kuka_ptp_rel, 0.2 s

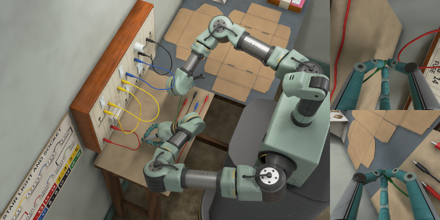R joints 92 19 -121 95 118 -126 29, 509 -248 71, 9 -69 -72, -4 72 -70, 7, tips 0 -13 147, 11 4 143, -10 3 143. L joints 77 19 -107 114 73 -130 23, 541 103 71, 73 27 -63, 28 72 64, 8, tips 0 14 147, 10 -5 144, -9 -5 144. Torso joints 365. Base. Camera 155 766 1660, 20 -45 -87, -91 -41 0

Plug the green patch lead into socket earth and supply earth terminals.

R: PTP_REL {A1 0.90, A2 4.00, A3 2.79, A4 7.69, A5 -5.71, A6 0.47, A7 -0.25}
R: GRIP(0.0)
L: PTP_REL {A1 0.76, A2 0.87, A3 1.28, A4 2.59, A5 -3.92, A6 4.09, A7 -3.12}
L: GRIP(0.0)
